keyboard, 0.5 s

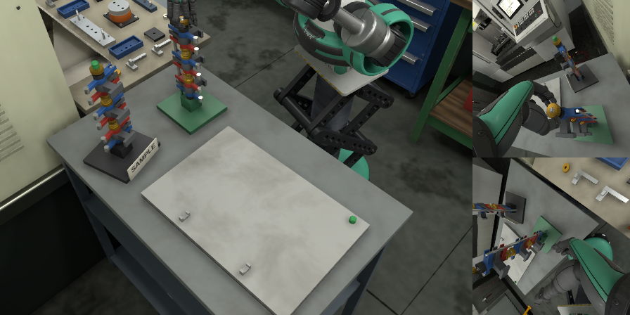R -140 832 1262, 51 17 -84, -42 90 -8, 96, tips 15 -12 123, 21 106 124, 4 106 125, -13 107 122, -28 104 102. L -154 738 1088, 1 100 0, 36 0 93, 28, tips 15 -25 124, 24 -68 125, 6 -68 125, -10 -40 66, -22 -39 59. Base. Camera 1079, -1 77 63, 100 1 0

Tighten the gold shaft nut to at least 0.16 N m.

L> d3 f1 w4 e24 x17 thumb 0 -9 -2 index -1 5 -1 middle 0 5 -1 ring 0 0 -4 little 1 0 -4
